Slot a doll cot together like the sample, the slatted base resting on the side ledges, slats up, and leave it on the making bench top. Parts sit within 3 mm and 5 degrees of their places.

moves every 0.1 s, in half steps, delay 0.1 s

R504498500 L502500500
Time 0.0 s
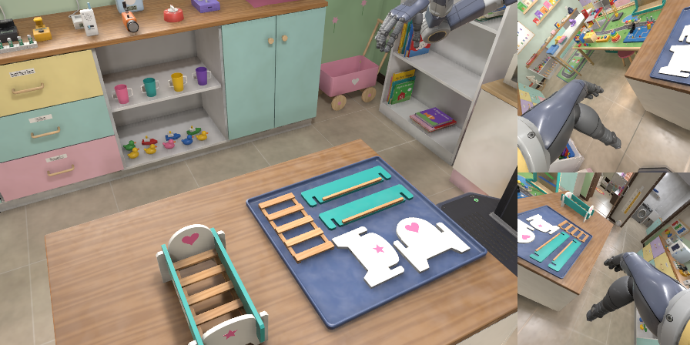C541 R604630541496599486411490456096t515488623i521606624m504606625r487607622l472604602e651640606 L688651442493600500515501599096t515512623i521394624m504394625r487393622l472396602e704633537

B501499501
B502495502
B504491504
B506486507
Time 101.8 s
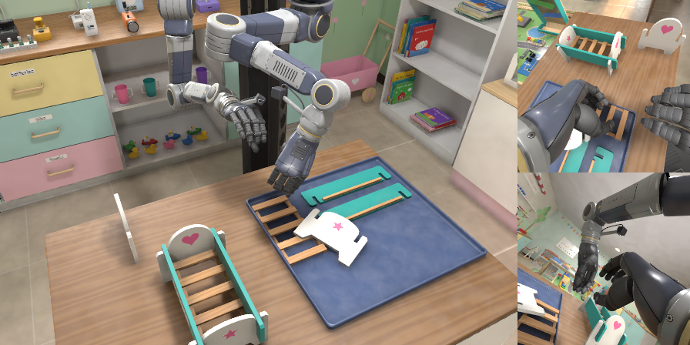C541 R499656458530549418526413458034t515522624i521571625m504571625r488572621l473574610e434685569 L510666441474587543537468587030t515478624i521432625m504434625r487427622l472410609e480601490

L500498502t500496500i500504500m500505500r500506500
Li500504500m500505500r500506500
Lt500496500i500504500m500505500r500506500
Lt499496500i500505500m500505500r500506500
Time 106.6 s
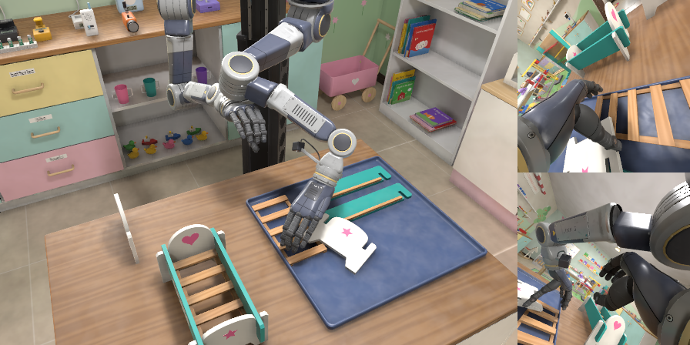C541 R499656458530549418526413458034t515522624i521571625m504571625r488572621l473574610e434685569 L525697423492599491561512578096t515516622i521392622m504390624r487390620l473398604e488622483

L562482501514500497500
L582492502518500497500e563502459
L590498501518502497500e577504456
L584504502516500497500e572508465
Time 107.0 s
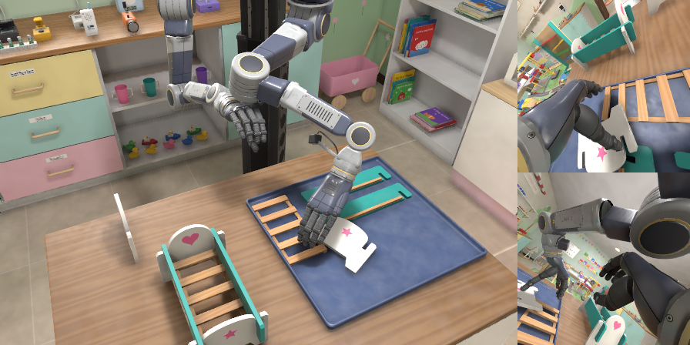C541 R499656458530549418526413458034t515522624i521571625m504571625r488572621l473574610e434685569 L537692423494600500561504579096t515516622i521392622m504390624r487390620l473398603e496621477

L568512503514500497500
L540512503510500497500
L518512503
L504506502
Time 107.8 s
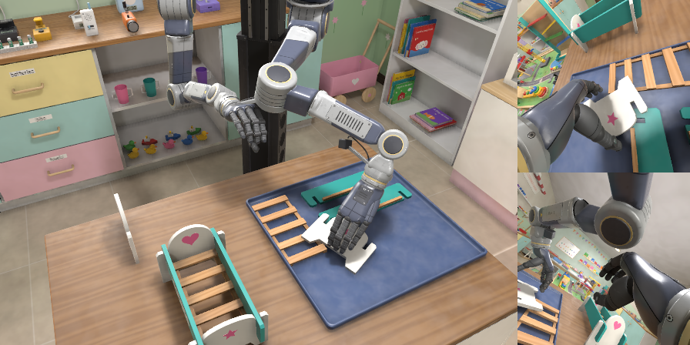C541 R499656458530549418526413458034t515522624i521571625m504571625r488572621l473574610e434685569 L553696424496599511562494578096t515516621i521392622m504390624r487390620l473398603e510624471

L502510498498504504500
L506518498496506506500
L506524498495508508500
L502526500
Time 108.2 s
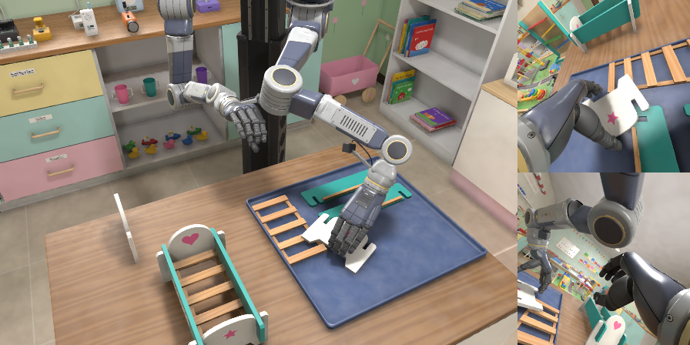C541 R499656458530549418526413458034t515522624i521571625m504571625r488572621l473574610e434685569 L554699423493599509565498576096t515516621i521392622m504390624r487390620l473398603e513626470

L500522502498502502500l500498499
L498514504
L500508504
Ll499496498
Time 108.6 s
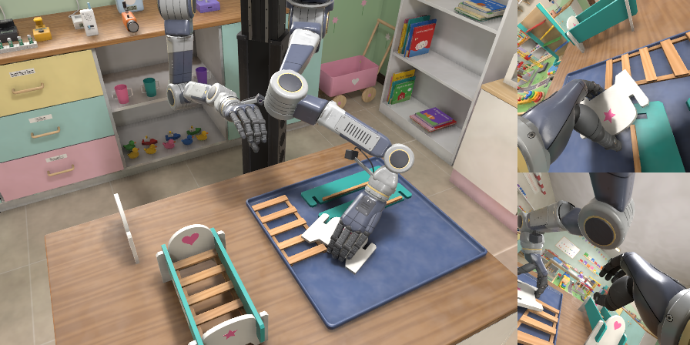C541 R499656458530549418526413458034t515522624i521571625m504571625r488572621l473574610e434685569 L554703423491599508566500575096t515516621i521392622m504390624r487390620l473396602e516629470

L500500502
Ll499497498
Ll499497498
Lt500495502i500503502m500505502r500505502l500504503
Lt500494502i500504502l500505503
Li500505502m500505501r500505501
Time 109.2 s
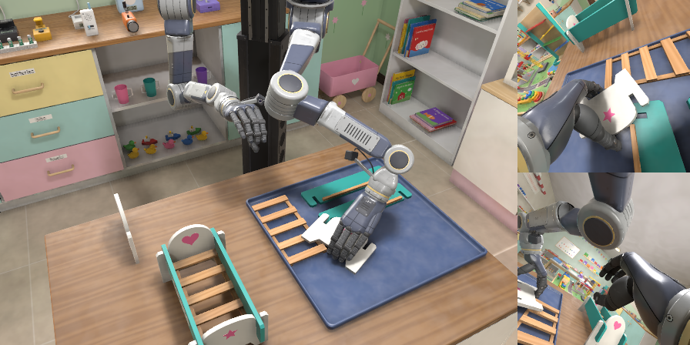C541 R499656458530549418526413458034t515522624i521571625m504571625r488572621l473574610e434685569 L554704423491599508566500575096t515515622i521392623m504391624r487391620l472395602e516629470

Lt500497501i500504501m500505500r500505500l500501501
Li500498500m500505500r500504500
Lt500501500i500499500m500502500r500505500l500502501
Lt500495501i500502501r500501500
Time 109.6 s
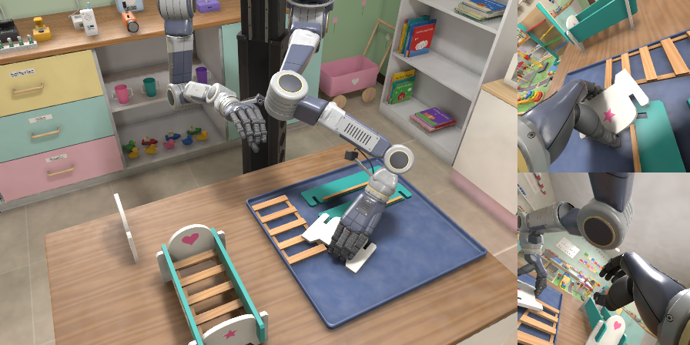C541 R499656458530549418526413458034t515522624i521571625m504571625r488572621l473574610e434685569 L554704423491599508566500575096t515511623i521395624m504398625r487398621l472400604e516629470

Lt500490503i500506502m500502501r500501500
Lm500503501r500502500
Lt499489503i500507502m500507500r500503501l500502501
hold
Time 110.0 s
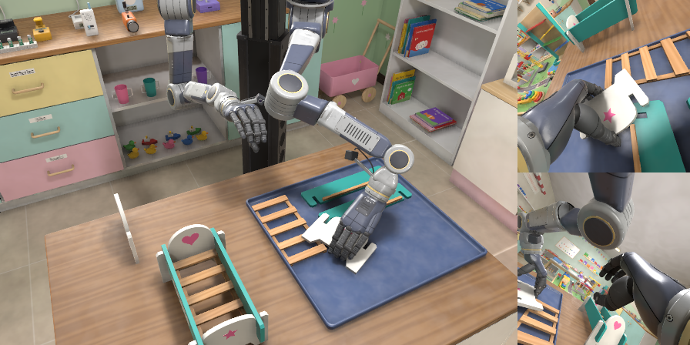C541 R499656458530549418526413458034t515522624i521571625m504571625r488572621l473574610e434685569 L554704423491599508566500575096t515510624i521396625m504398626r487398621l472401605e516629470

Lt500488503
Lm500505500
Lr500502500
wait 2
L498498502
L498494502502500502500
L500488500506500504500e514488493
L502484496508500503500
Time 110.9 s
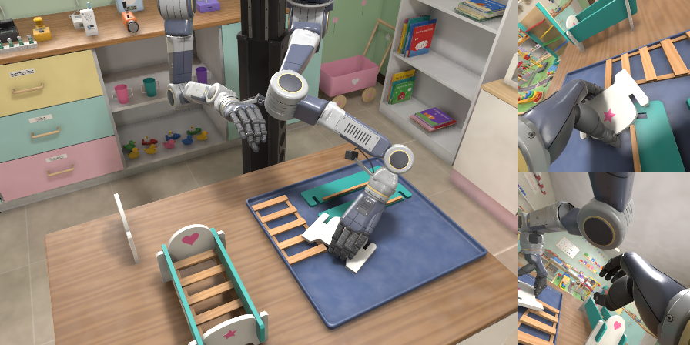C541 R499656458530549418526413458034t515522624i521571625m504571625r488572621l473574610e434685569 L554703423491599509566499575096t515511624i521397625m504399625r487398621l472403606e516629470

L502478496512500505500
L502476496519500509500
L504476494519500509500
L504478494519500509500
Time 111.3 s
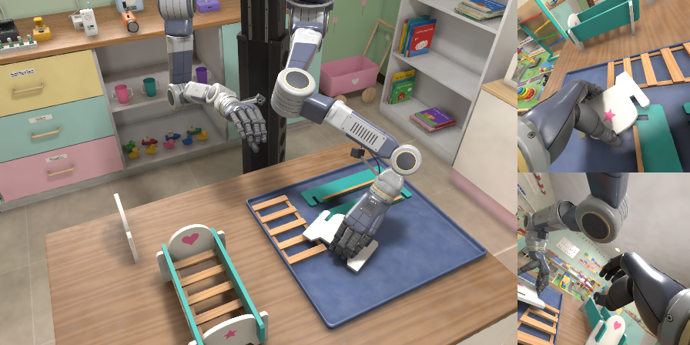C541 R499656458530549418526413458034t515522624i521571625m504571625r488572621l473574610e434685569 L554700422487597519566494575096t516510624i521397625m503399625r487398621l472403606e521626468

L502478496519500509500
L502480496517500507500
L502484498510500505500
L500488500506500504500i499504501r501503501
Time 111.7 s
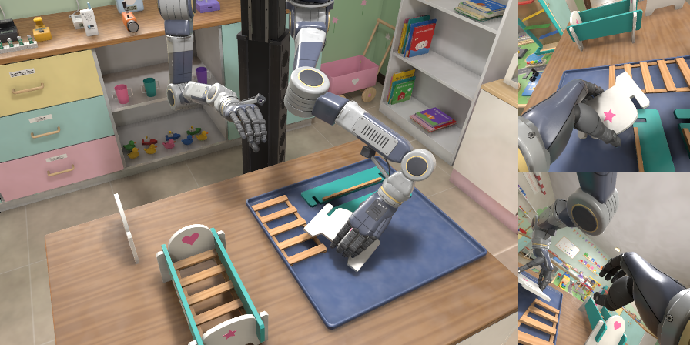C541 R499656458530549418526413458034t515522624i521571625m504571625r488572621l473574610e434685569 L555696421481593533567488573096t516510624i521397625m503399625r487398621l472403606e528625467

L498494500504500502500
L498496500
hold
hold
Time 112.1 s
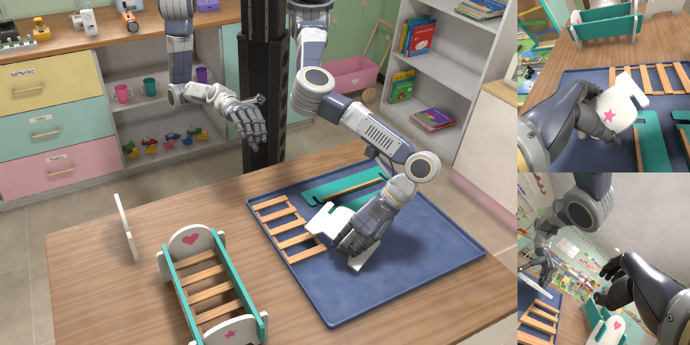C541 R499656458530549418526413458034t515522624i521571625m504571625r488572621l473574610e434685569 L555694420480591536567486573096t516510624i521397625m503399625r487398622l472403606e531625467

L503502508494504502500
L509506513490510503500
L515512519486518503500
L520518523480524503500
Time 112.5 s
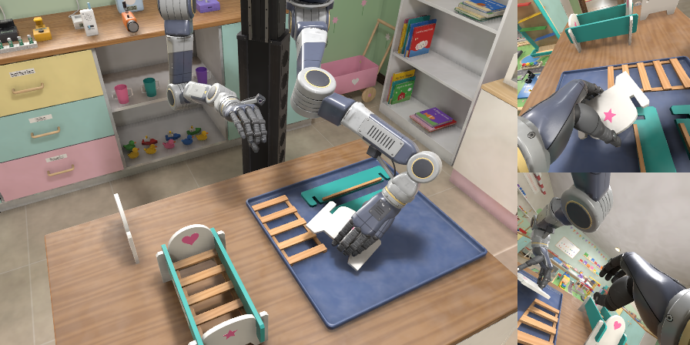C541 R499656458530549418526413458034t515522624i521571625m504571625r488572621l473574610e434685569 L556696422480592533571491570096t516510624i521397625m503398625r487398622l472403606e531625467

L522520524478526504500t498489503m501506501r500502500
L522520524478524504500
L520520521482520501500e522510502
L513518515488516501500
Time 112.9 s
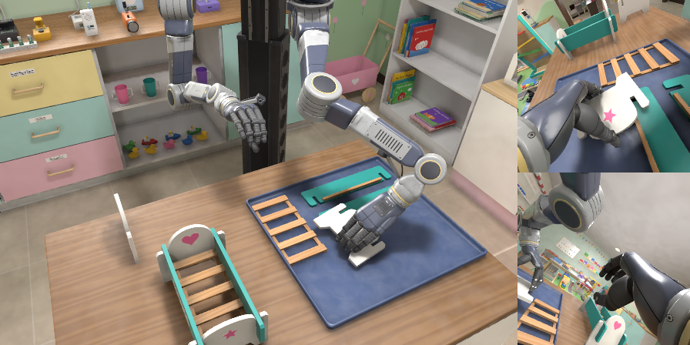C541 R499656458530549418526413458034t515522624i521571625m504571625r488572621l473574610e434685569 L561701426483596521583503556096t515510624i521397625m504398625r487398621l472403606e535629468

L507512510494510500500i500504501m501507500r500504501
L502506506
L498502502
L498500502
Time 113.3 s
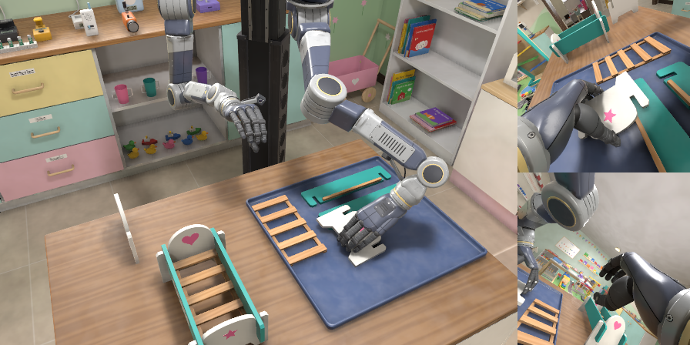C541 R499656458530549418526413458034t515522624i521571625m504571625r488572621l473574610e434685569 L563703427483597518586505551096t515510624i521397625m504399625r487398622l472403606e538630468

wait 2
Lt500494501i500502500m500503500r500501500
Lt500501500i500501500m500501500r500501500
Lt500502500i500498500m500498500r500498500l500499499
Lt500503499i500497499m500497500r500497500l500497499
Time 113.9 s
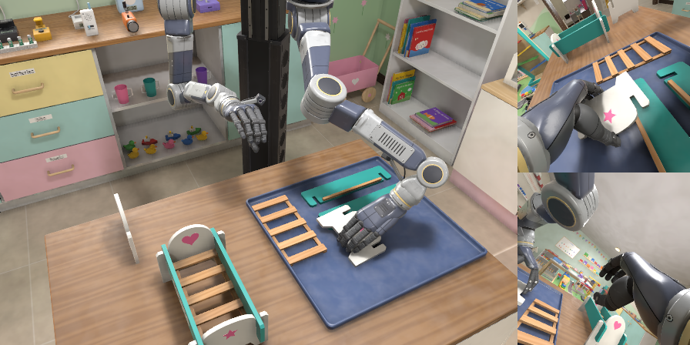C541 R499656458530549418526413458034t515522624i521571625m504571625r488572621l473574610e434685569 L563704427483597518586505551096t515511623i521397625m504398625r487398621l472403606e538631468

Lt500503499i500496499m500496500r500495500l500496498
Lt500505498i500495498m500494499r500494499l500493496
Lt500502499i500497499l500493496
hold
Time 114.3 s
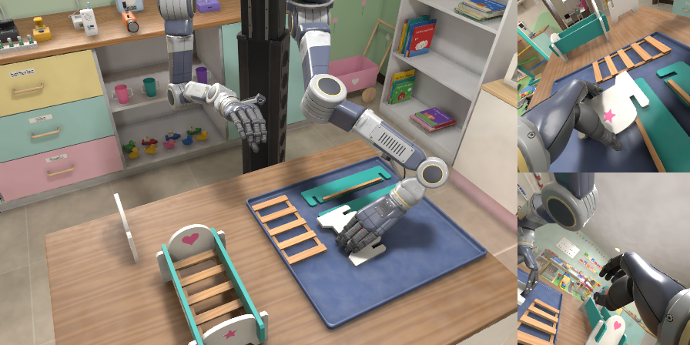C541 R499656458530549418526413458034t515522624i521571625m504571625r488572621l473574610e434685569 L563704427484597518586505551096t515516622i521392623m504393625r487392621l472398603e538631468

hold
Ll500499499
hold
hold
hold
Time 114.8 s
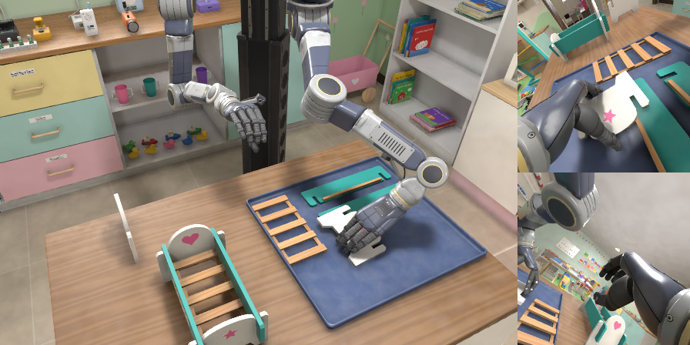C541 R499656458530549418526413458034t515522624i521571625m504571625r488572621l473574610e434685569 L563704427484597518586505551096t515515622i521393624m504391624r487391621l472394601e538631468

hold
L498496504498500500500
L496498506498500498500
L495498508498500496500
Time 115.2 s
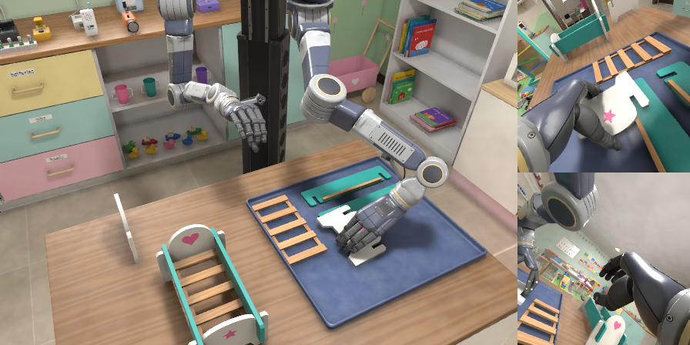C541 R499656458530549418526413458034t515522624i521571625m504571625r488572621l473574610e434685569 L563703427484597518586505551096t515515622i521393624m504391624r487391621l472393600e538630468

L491496515496500494500
L489496517495500492500
L487498517495500492500
L491500513498500494500
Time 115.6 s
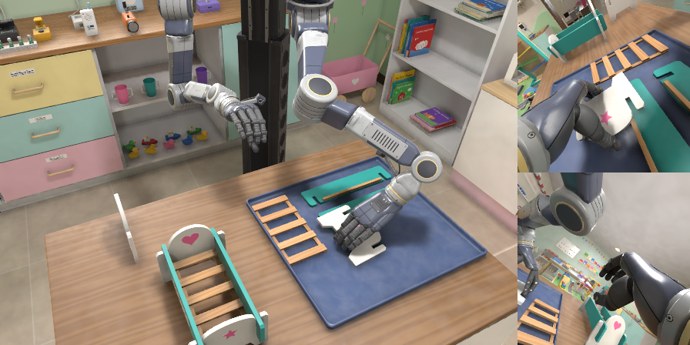C541 R499656458530549418526413458034t515522624i521571625m504571625r488572621l473574610e434685569 L562703429487598515586503551096t515515622i521393624m504391624r487391621l472393600e532630468

L495500508
L496500506500500498500
hold
hold
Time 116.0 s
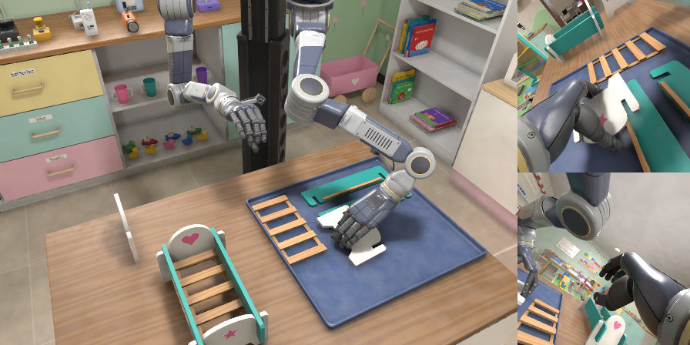C541 R499656458530549418526413458034t515522624i521571625m504571625r488572621l473574610e434685569 L560704431490599514586501551096t515515622i521393624m504391624r487391621l472393600e528631468

hold
Lt500495502i500506502m500506501r500506501l500503503
L500498502
Lt500495502i500501501
Lt500499500i500499500m500501500r500505500l500502502
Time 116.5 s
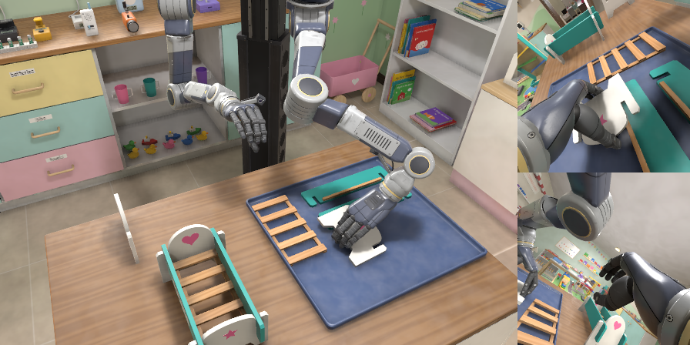C541 R499656458530549418526413458034t515522624i521571625m504571625r488572621l473574610e434685569 L560704431490599514586501551096t515513623i521397625m504396625r487395621l472396602e528631468

Lt500495501i500502500m500501500r500505500l500505503
Lt500492502i500505501m500502500
Lt500490503
Lt500486504i500507501m500506500l500504502
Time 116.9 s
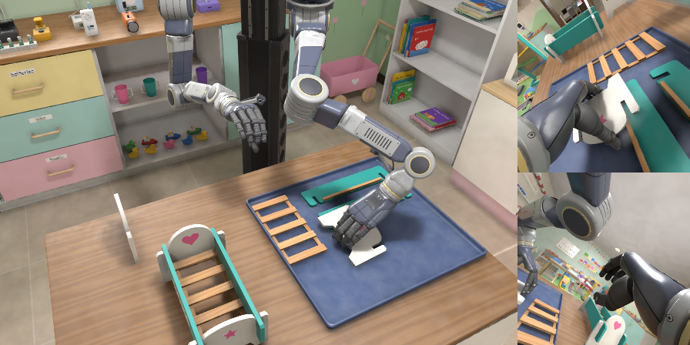C541 R499656458530549418526413458034t515522624i521571625m504571625r488572621l473574610e434685569 L560704431491599514586501551096t515513622i521398625m504398625r487399621l472401605e528631468

hold
Lr501504501
Lt499489503m500503500
Lt499491502i500504501
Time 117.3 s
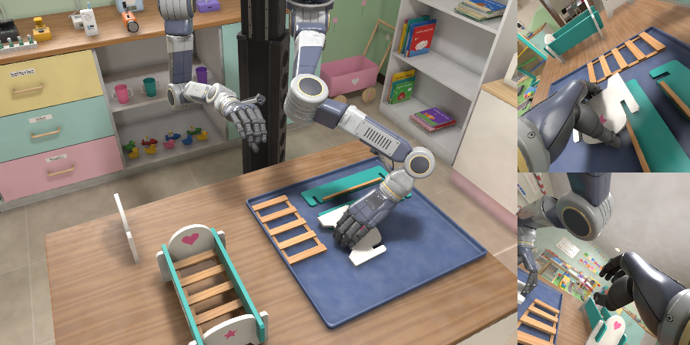C541 R499656458530549418526413458034t515522624i521571625m504571625r488572621l473574610e434685569 L560704431491599514586501551096t516511624i521400625m504400625r487399621l472404607e528631468

Lt499493502i500503501m500502501r500501500
L498496502t500488503i500505502m500503501r500502500
L498494502500498500500
L496488502502494500500r500503501
L492482503506488498500i500507501r500504501
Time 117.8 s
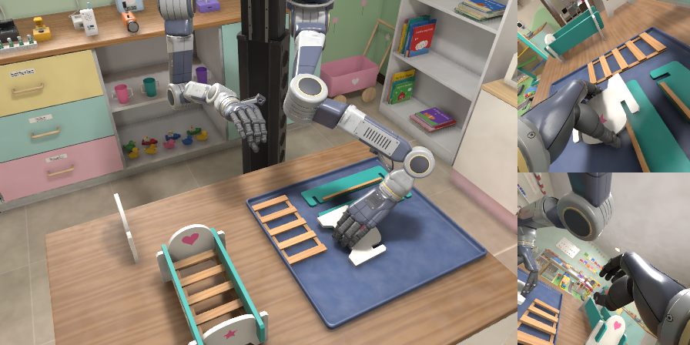C541 R499656458530549418526413458034t515522624i521571625m504571625r488572621l473574610e434685569 L560703431491598514586501552096t515511623i521398625m504400626r487399621l472405607e527631468

L488478503512482497500
L486478503514476497500
L486478503516474495500e472480500
L484478503516474495500e472478500
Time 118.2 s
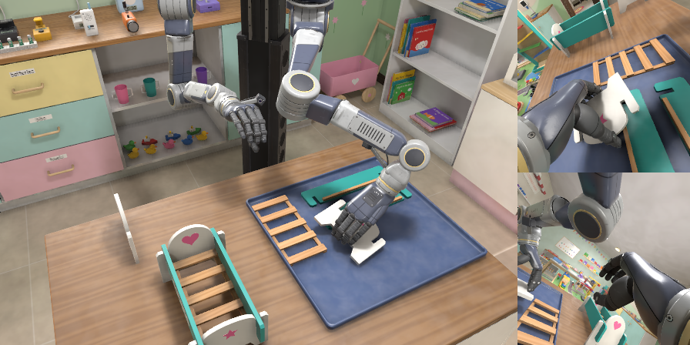C541 R499656458530549418526413458034t515522624i521571625m504571625r488572621l473574610e434685569 L558699431490597522577494564096t515511623i521400625m504400626r487400622l472405607e523628468

L484478503516474495500
L486478503516474495500
L488482503514478497500
L492488503510486497500
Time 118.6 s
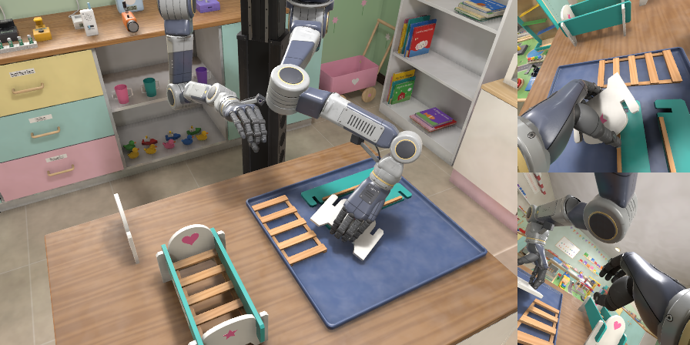C541 R499656458530549418526413458034t515522624i521571625m504571625r488572621l473574610e434684569 L555695432488594531563483576096t515511623i521400625m504400626r487400622l472405607e517624469

L496492502504492498500
hold
L498496502
hold
L498498502500500500500t499489503r500503500
R496496502 L494496502
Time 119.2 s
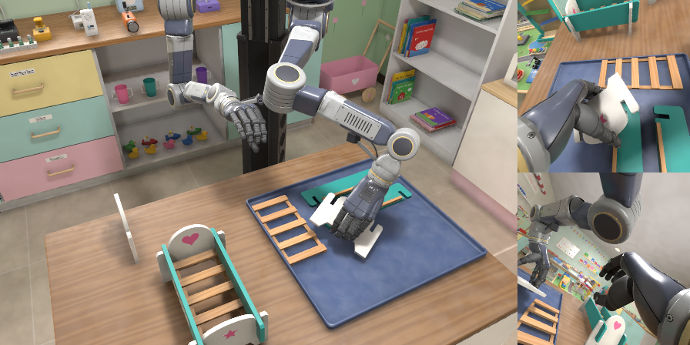C541 R499656458530549418526413458034t515522624i521571625m504571625r488572621l473574610e434684569 L554694432487593533558480579096t515511623i521400625m504400626r487400622l472405607e515623469

R492494499500498498500 L490492505502498500500
R488490497502496498500 L478484506502496500500
R486490495502494496500 L466476506504494498500
R484488495502494496500 L455468509506492498500e453478513
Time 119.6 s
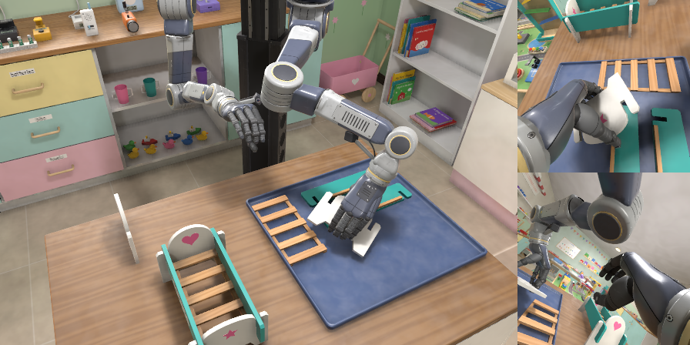C541 R498655458531549419526413457034t515522624i521571625m504571625r488572621l473574610e433684568 L552692432487593534557479579096t515511623i521400625m504400626r487400621l472405607e512623470

R486488495502494496500 L443460512506490498500e445474518
R488488495502494496500 L437456515508488497500e440474524
R488490497502496498500 L435456513508486497500e440474528
R490494499502498498500 L435456513508486497500e440472532
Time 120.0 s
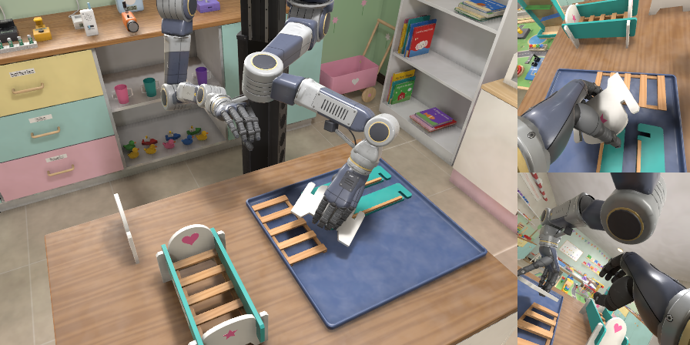C541 R495653456537549421525413457034t515522624i521571625m504571625r488572621l473574610e429683565 L540685435486592538550474582096t515511623i521400625m504400626r487399621l472405607e500618474

L435454513508488497500e444472534
L435454513508488497500e448472536
L435456513508488497500e451476538
Re500500500 L435456513508488497500e453476542
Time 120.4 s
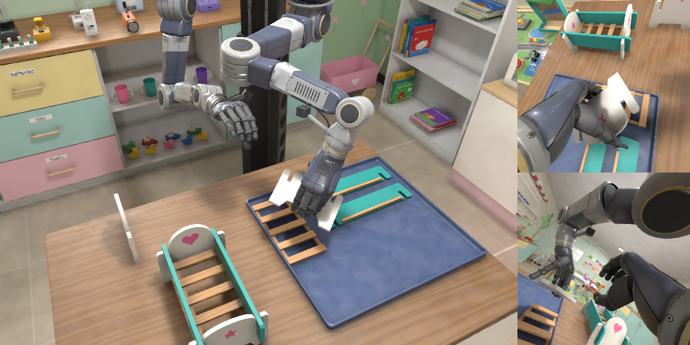C541 R494652455538550422524413457034t515522624i521571625m504571625r488572621l473574610e427683564 L526675437484590541541468585096t515511623i521400625m504400626r487399621l472405607e488611482

R500498502 L437456513508488497500e459472541
L443460512508488497500t498490503r500504501
L451466512506490498500
L463474509504492500500
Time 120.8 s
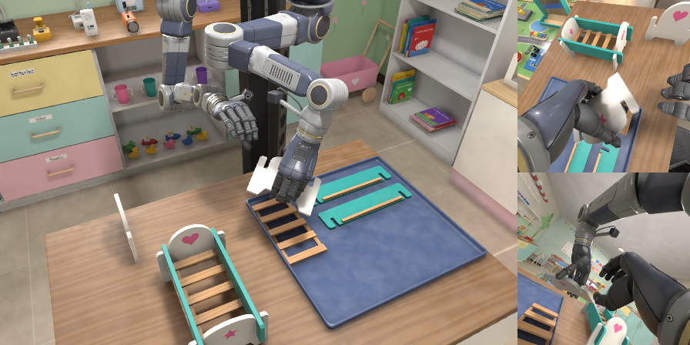C541 R494652456538550422524413457034t515522624i521571625m504571625r488572621l473574610e427684563 L512666440482587545532462587096t515511623i521400625m504400626r487400621l472405607e478606491

L476484506504496500500t501491502r500499500l500495498
L488490503502498500500t501504498i500495499m500497499r500496500
L494496502t501506498
hold
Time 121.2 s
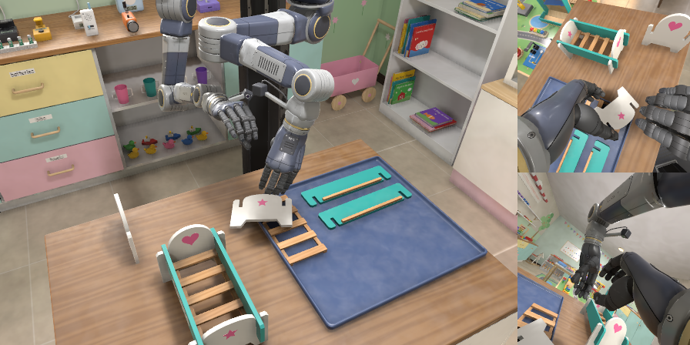C541 R494652456538550422524413457034t515522624i521571625m504571625r488572621l473574610e427684563 L506662441481587546528460587082t514500626i521404626m504402626r487401622l472402606e475605495

Lm500499500
hold
hold
R498506500500496500500 L504502502496498500500
R494514498500492502500 L510504499492496501500
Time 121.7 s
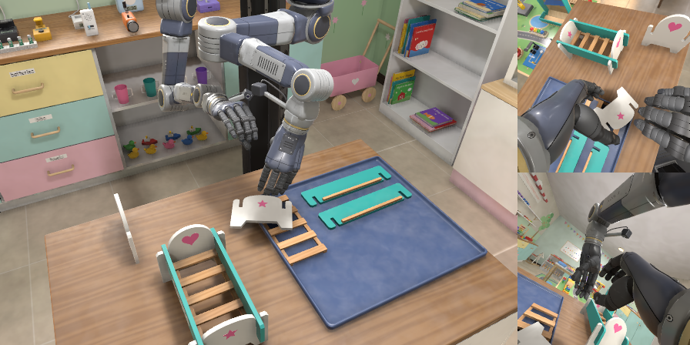C541 R494652456538550422524413457034t515522624i521571625m504571625r488572621l473574610e427684563 L506662441480587546528460587092t515506624i521400625m504399625r487399622l472401605e475605495

R490524495500486504500 L516508495488492501500
R485536491500482504500 L520514493482490501500
R479554485502476504500 L525522492474488504500
R475566484504470506500 L531528490470486504500e496512502
